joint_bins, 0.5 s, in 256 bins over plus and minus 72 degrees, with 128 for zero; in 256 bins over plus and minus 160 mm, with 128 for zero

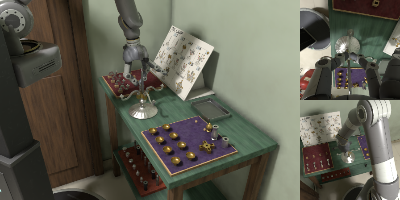R joints 35 40 10 121 -41 23 36, 466 -223 145, 1 -10 -100, 82 -57 7, 0, tips 0 -14 175, 30 125 157, 0 8 177, -30 127 155. Torso joints 918. Base. Camera -516 -772 712, 77 38 -51, 44 -90 -1

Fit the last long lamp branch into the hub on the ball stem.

128 128 128 128 128 128 128 0 128 128 128 128 128 128 128 128 128 128 128 128 128 128 128 128
